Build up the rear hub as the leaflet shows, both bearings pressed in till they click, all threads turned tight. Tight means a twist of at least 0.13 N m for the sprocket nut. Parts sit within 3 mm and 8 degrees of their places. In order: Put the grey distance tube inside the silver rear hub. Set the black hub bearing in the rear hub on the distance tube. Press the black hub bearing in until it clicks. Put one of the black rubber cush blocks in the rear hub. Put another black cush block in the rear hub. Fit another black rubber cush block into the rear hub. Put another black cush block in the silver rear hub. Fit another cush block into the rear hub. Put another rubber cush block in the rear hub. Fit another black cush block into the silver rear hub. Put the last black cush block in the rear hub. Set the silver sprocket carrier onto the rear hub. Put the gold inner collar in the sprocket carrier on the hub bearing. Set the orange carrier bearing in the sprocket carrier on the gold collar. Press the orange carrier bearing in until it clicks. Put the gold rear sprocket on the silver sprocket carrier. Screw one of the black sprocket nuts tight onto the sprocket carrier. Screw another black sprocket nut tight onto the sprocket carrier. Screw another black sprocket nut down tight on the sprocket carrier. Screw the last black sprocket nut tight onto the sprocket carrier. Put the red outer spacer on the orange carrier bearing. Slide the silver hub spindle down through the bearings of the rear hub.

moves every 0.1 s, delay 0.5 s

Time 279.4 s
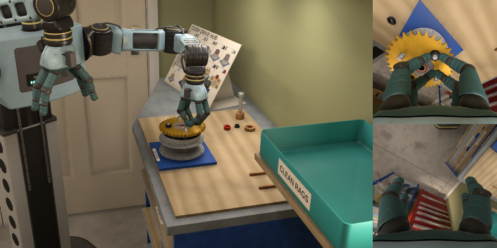C524 R430601513500600500572500569112t519434631i519566631m481566631r481434631e363566545 L504661616495600496569500427011t519514630i519487630m481495628r481506628e489613692

L505500511500583500500
L507500509500583500500
L509500507500583500500
L510500505500582501500e501496498
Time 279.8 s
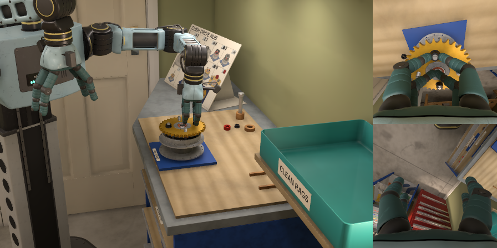C524 R430601513500600500572500569112t519434631i519566631m481566631r481434631e363566545 L503661619494600502487501401011t519514630i519487631m481495628r481506628e489612693

L510500502500576501500
L509500500500566500500
L506500500500546500500
hold
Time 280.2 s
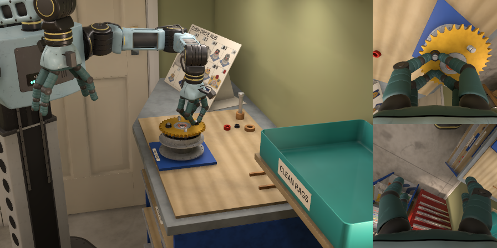C524 R430601513500600500572500569112t519434631i519566631m481566631r481434631e363566545 L505661623497600506415501447011t519514630i519487631m481495628r481506628e489613693

L501500500501512500500
hold
L499500500
hold
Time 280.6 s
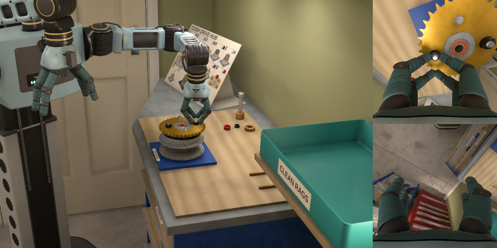C524 R430601513500600500572500569112t519434631i519566631m481566631r481434631e364566546 L509661623501600506401500517011t519514630i519487630m481495628r481506628e489612694

L499500500500499500500t500487495i501521491m500513493r500487493
L498498500500493500500t500496499i500507498m500504498r500495498
L496497500500484500500t500501500i500499500m500499500r500501500
L494497500500468500500t500503500i500497500m500497500r500503500
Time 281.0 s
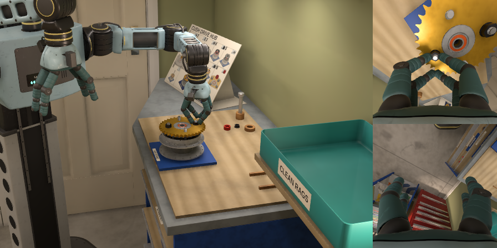C524 R430601513500600500572500569112t519434631i519566631m481566631r481434631e363566546 L509661623502600507404500527011t519514630i519487630m481495628r481506628e489612693

L491497500500452500500t500504500i500496500m500496500r500504500
L489498499500438499500
L489499497500430499500m500498500
L490500496500431499500i500498500m500493502r500506502
L491501495500437500500m500492502r500507502
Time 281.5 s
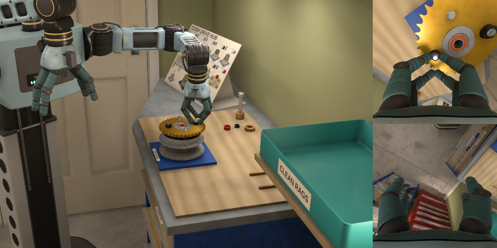C524 R430602512500600500572500569112t519434631i519566631m481566631r481434631e363566546 L509660623501600507401500513015t519516631i519485631m481493628r481508628e489612693

L494501497500456500500m500492502r500507502
L496500498500475500500i500499500r500505501
Lm500497501r500504501
hold
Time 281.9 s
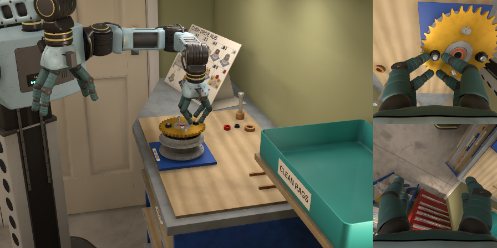C524 R430601513500600500572500569112t519434631i519566631m481566631r481434631e363566546 L506660622497600506415501448021t519519631i519482631m481490629r481511628e489612693

hold
hold
L498501501t500495500i500505500m500504500r500496500
L498502501
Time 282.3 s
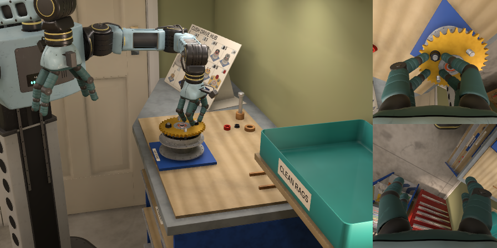C524 R430601512500600500572500569112t519434631i519566631m481566631r481434631e363566546 L504660621495600505440501420022t519519631i519481631m481482630r481518630e489613693

Li500505500m500504500
Lt500501500i500505500m500504500r500496500
Li500500499m500504500r500496500
L499502501500502500500m500504500
L499502502500510501500t500499500i500501500m500501500r500501500
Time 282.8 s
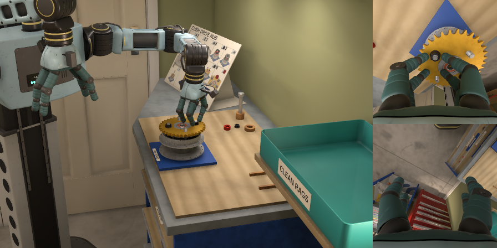C524 R430601512500600500572500569112t519434631i519566631m481566631r481434631e363566546 L504661621495600504441501419019t519518631i519483631m481483631r481518631e489613693

L501501503500521501500t500488495i500520492m500517492r500484492
L502501504501529500500t499477488i500536479m500532479r500468479e501496498
L502501504501532500500t499470482i500544467m500539468r500460469
L502501503500525500500m500533471r500466472
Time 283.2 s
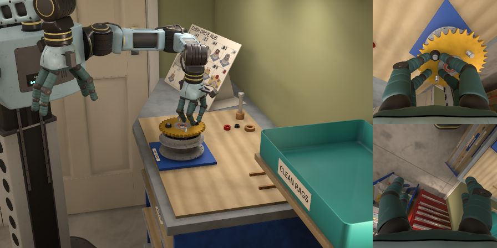C524 R430601513500600500572500569112t519434631i519566631m481566631r481434631e363566546 L504661622495600504441501419015t519517631i519485631m481487631r481513631e489613693

Lm500533472r500467473
hold
hold
hold
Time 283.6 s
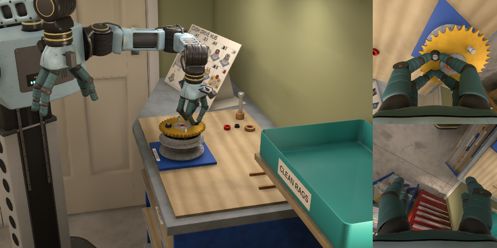C524 R430601513500600500572500569112t519434631i519566631m481566631r481434631e364566546 L505661622496600505426501433010t519514630i519487630m481496628r481506627e489612694

hold
L500500501500509501500
L501500502500518501500
L502500502500525500500
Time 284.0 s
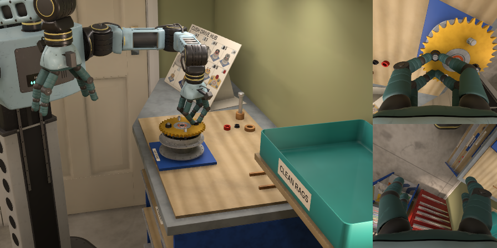C524 R430601512500600500572500569112t519434631i519566631m481566631r481434631e363566546 L505661623497600506415501447010t518514630i519488630m481496628r481505627e489612694

L502501502500527500500
L501501502501521500500
hold
hold
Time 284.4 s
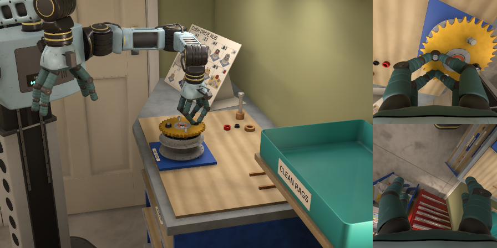C524 R430601512500600500572500569112t519434631i519566631m481566631r481434631e363566546 L506661623497600506412500453010t518514630i519488630m481496628r481505627e489612694

hold
hold
hold
L500500501500509501500
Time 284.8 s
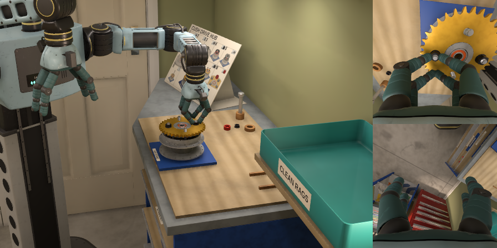C524 R430601512500600500572500569112t519434631i519566631m481566631r481434631e363566546 L507661623499600507404501474010t518514629i519488630m481496628r481505627e489612694

L501500501500517501500
L502501501500524501500
L503501501500525500500
L502501501500520500500
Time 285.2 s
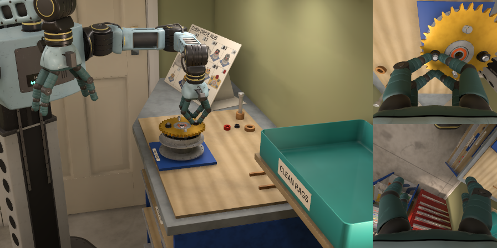C524 R430601512500600500572500569112t519434631i519566631m481566631r481434631e363566546 L507661623499600507403501476010t518514629i519488630m481496628r481505627e489612694

hold
hold
hold
Lt500472483i499542467
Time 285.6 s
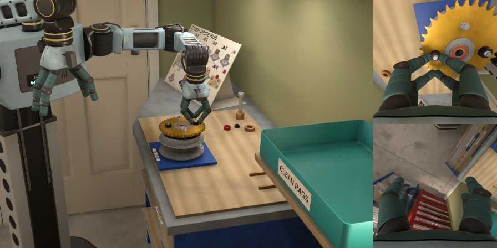C524 R430601512500600500572500569112t519434631i519566631m481566631r481434631e363566546 L507661623500600507400500493010t518514630i519488630m481496628r481505627e489612694

hold
L499500501500502500500i499542467
L501500500500514500500i499542467
L503500500501525500500i499542467
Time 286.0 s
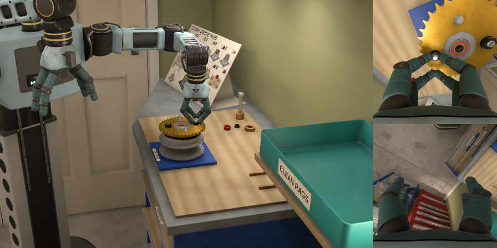C524 R430601512500600500572500569112t519434631i519566631m481566631r481434631e363566546 L508661623501600507400501507010t519514630i519488630m481496628r481505627e489612694

L503500500501524501500i499542467
Li499542467
hold
L499501501500503500500
hold
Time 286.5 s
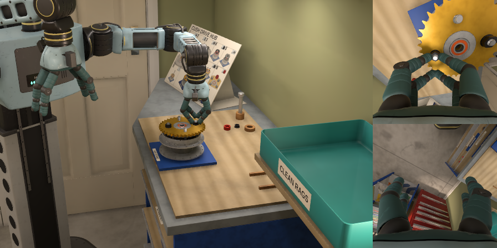C524 R430601512500600500572500569112t519434631i519566631m481566631r481434631e363566546 L508661623502600506401501513010t519514629i519488630m481496628r481505627e489612694

hold
L500501500500510500500
L501500500500517500500
L501500500500516500500
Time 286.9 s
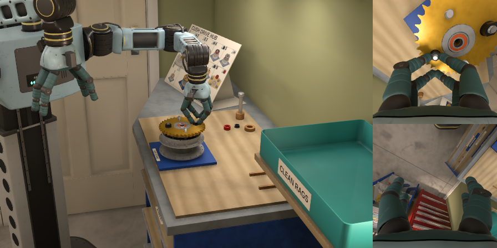C524 R430601512500600500572500569112t519434631i519566631m481566631r481434631e363566546 L509661623502600507405500530010t520514629i519488630m481496628r481505627e489612694

hold
hold
hold
L499501500501502500500
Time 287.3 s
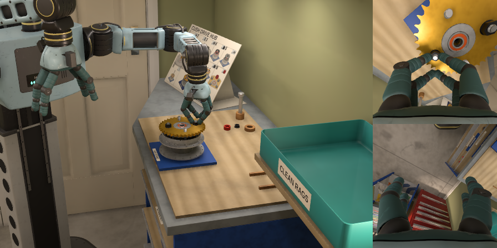C524 R430601512500600500572500569112t519434631i519566631m481566631r481434631e363566546 L509661623503600506406501534010t520514629i519488630m481496628r481505627e489612694

hold
hold
L499500501t499478489i499534477m500526481r500473481
L499498501t499492497i500513495m500510495r500490495
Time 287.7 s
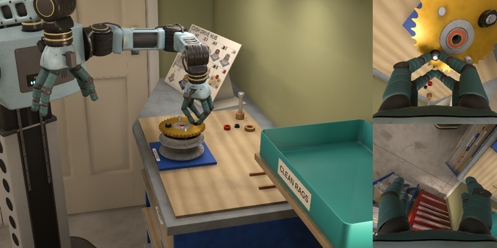C524 R430602512500600500572500569112t519434631i519566631m481566631r481434631e363566546 L510661623504600506410501544010t520514629i519487630m481496628r481505627e489612694

L499495501t500501500i500499500m500499500r500501500
L500490502t500503500i500497500m500497500r500503500
L503486507500499500500t500503500i500496500m500497500r500504500
L509484514500496500500t500502500
L519492528500492500500t499501500i500497500m500492501r500506501
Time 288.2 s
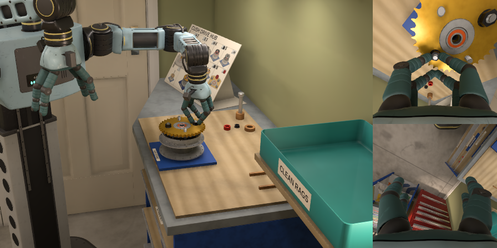C524 R430601512500600500572500569112t519434631i519566631m481566631r481434631e363566546 L510661623504600506411501545010t520514630i519487630m481496628r481505627e489612694

L529502542500489500500t499501501i500497500m500490502r500508502
L536510552500486500500t499502501m500490502r500508502
L539515557500485500500m500493502r500506502
L540516559500485500500r500504501
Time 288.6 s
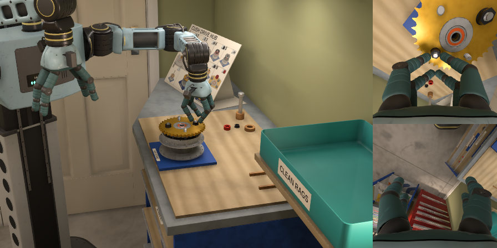C524 R430601512500600500572500569112t519434631i519566631m481566631r481434631e363566546 L511658624504600507411500545017t520517630i519484631m481492628r481509628e489611695

L540517559500484499500t499501500r500503501
L540516559501484499500
L540517558501484499500
L539517557501485499500m500499500
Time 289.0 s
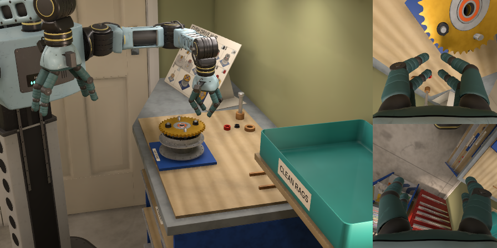C524 R430601512500600500572500569112t519434631i519566631m481566631r481434631e363566546 L520659636502600506406500534022t519519631i519481631m481483630r481516630e485611703

L538518555501485499500
L533521549500487499500
L527525541500489499500
L517528527
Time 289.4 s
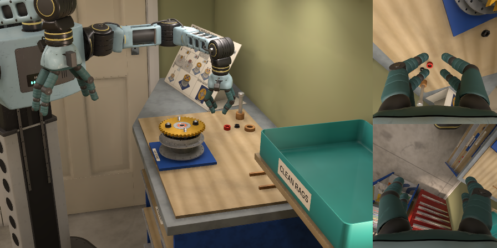C524 R430601513500600500572500569112t519434631i519566631m481566631r481434631e363566546 L533664654501600507402500517023t518520631i519480631m481481631r481519631e482610710

L509529515
L503526505
L500521501
L499514500
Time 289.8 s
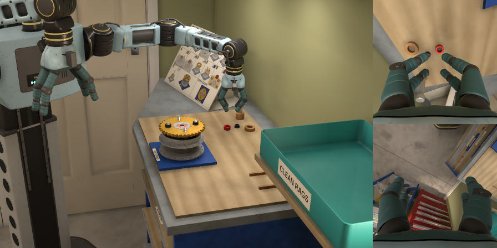C524 R430601513500600500572500569112t519434631i519566631m481566631r481434631e363566546 L544670671500600507400499502023t518520631i519480631m481480631r481520631e481611711

L498508500
hold
hold
hold
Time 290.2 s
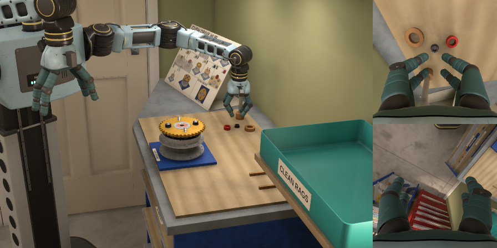C524 R430601513500600500572500569112t519434631i519566631m481566631r481434631e363566546 L548679676500600507400500498023t518520631i519480631m481480631r481520631e482613710

hold
L499504501i500499500m500499500r500501500
L499510502
L499514502
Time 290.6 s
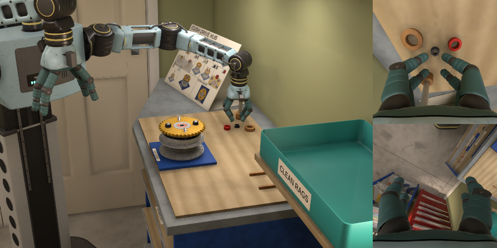C524 R430601513500600500572500569112t519434631i519566631m481566631r481434631e363566546 L548682676500600507400500498023t518520631i519480631m481480631r481520631e482613709

L499514502
L499510501
Le503500496
hold
hold
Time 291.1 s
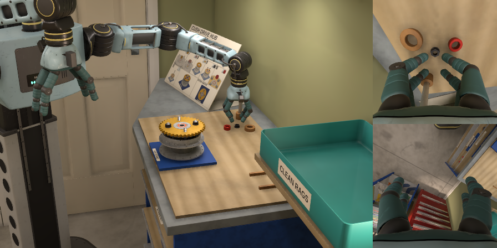C524 R430601513500600500572500569112t519434631i519566631m481566631r481434631e363566546 L548684676500600507400500498024t518520631i519480631m481479631r481520631e482614709

hold
hold
L499500500t500496500i500504500m500505500r500496500
hold
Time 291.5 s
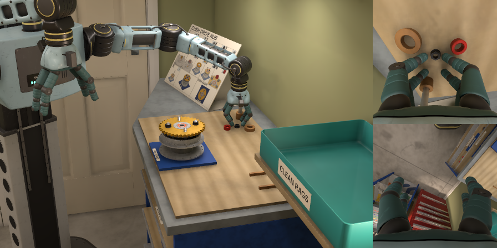C524 R430601513500600500572500569112t519434631i519566631m481566631r481434631e363566546 L548688677500600507400500498024t518520631i519480631m481479631r481521631e482614709

Lt500496500r500496500
Lt500496500i500504500m500505500r500496500
Lt500496500i500504500m500505500r500496500
Lt500496500i500504500m500505500r500496500
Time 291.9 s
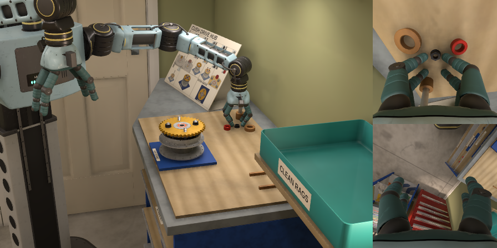C524 R430601513500600500572500569112t519434631i519566631m481566631r481434631e363566545 L548688677500600507400500498023t518520631i519480631m481480631r481520631e483614708

Lt500501500i500499500m500504500r500496500
L499500500t500499500i500501500m500501500r500498500
Lt500495498i500507498m500505498r500495498
Lt500491497i500514495m500511495r500490496
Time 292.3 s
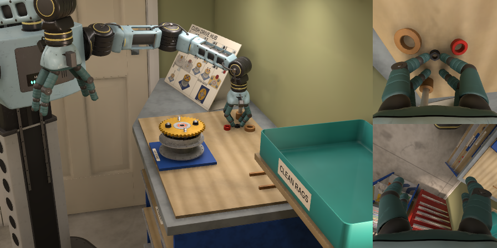C524 R430601513500600500572500569112t519434631i519566631m481566631r481434631e363566545 L548688677500600507400500498015t518515631i519484631m481486631r481515631e483614708

L499498500t500488495i500517493m500514493r500487494
L499491500
L498481499500499500500i500517493m500509496r500491496
L493466494500491500500
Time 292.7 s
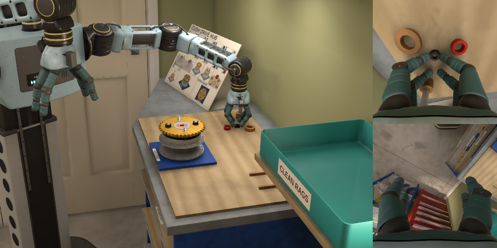C524 R430601513500600500572500569112t519434631i519566631m481566631r481434631e363566545 L548688677500600507400500498014t518515631i519484631m481489631r481512630e483614708

L487456489500480500500
L480457481501467500500
L476464475501456500500
L473474469500449500500
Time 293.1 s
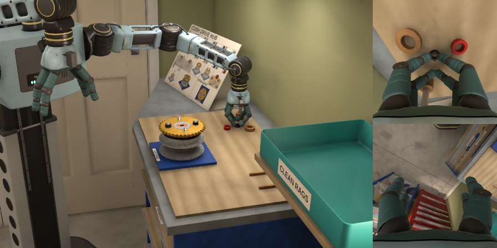C524 R430602513500600500572500569112t519434631i519566631m481566631r481434631e363566545 L548686677500600507400500497011t518513630i519485631m481495628r481507628e482613709

L472480467500446500500
L471483465500445500500
L472484464500445501500
L473485463500445501500
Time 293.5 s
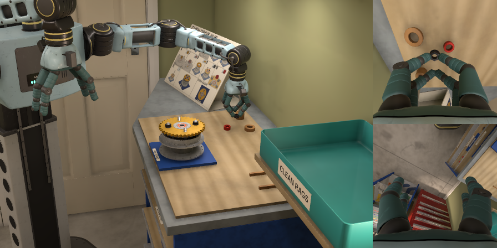C524 R430601513500600500572500569112t519434631i519566631m481566631r481434631e363566545 L544674672498600507405501470011t518513630i519485631m481495628r481507628e481611711

L474486462499444500500
L475486462500444500500
L476486462500444500500e507498490
L477486462500445500500
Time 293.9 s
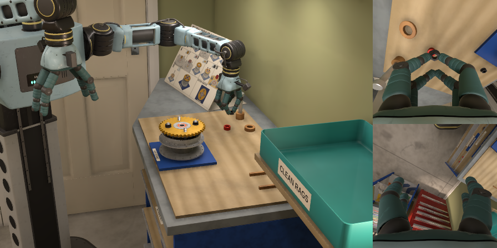C524 R430601513500600500572500569112t519434631i519566631m481566631r481434631e363566545 L535668661495600505437501422011t518513630i519485631m481495628r481507628e482610711

L479486462500445500500
L480486462500444500500
L481486462499444500500
L482485463499444500500
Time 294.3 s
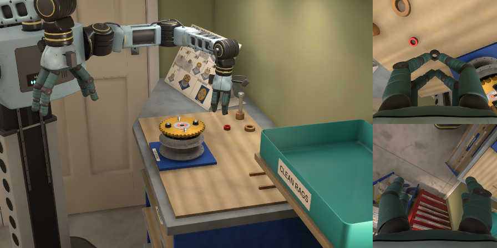C524 R430601513500600500572500569112t519434631i519566631m481566631r481434631e363566546 L528664649493600501491501400011t518513630i519485631m481495628r481507628e483611708

L483485464499444500500
L484485465500445500500
L485486466500445500500
L486486467500445500500e508497478
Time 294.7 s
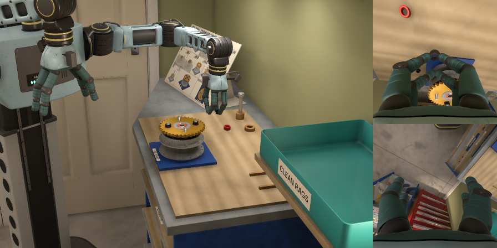C524 R430601513500600500572500569112t519434631i519566631m481566631r481434631e363566546 L522660637494600497549501413011t518513630i519485631m481495628r481507628e485610704

L486486468500444500500
L486486469500444500500
L486486471499444500500
L486486472499445500500t500491497i500518492
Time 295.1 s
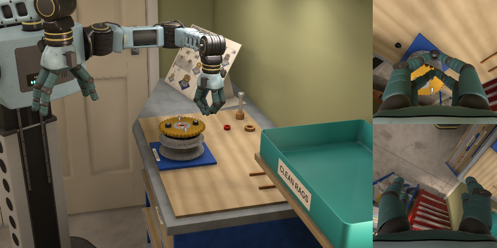C524 R430601513500600500572500569112t519434631i519566631m481566631r481434631e363566546 L518656626497600494589500455011t518513630i519485631m481495628r481507628e487610698

L486485473499445500500
L485486474500445500500
L484488475500445500500
L484492477500446500500
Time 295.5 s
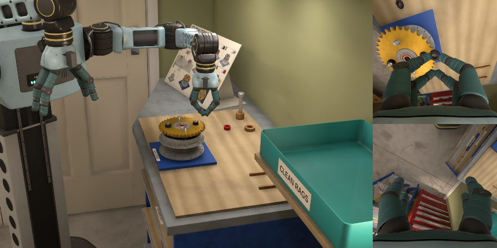C524 R430601512500600500572500569112t519434631i519566631m481566631r481434631e363566546 L514651616501600494599500513011t518513630i519485631m481495628r481507628e489609691

L484498479500450500500
L488509485500462500500
L492520492500477500500e501503492
L496524497
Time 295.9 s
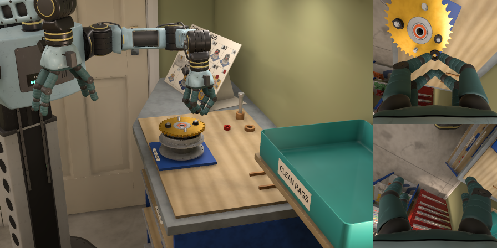C524 R430601512500600500572500569112t519434631i519566631m481566631r481434631e363566546 L510647608504600495575500566011t518514631i519486631m481495628r481507628e491609684

L498522500
L498515501
hold
L499503500
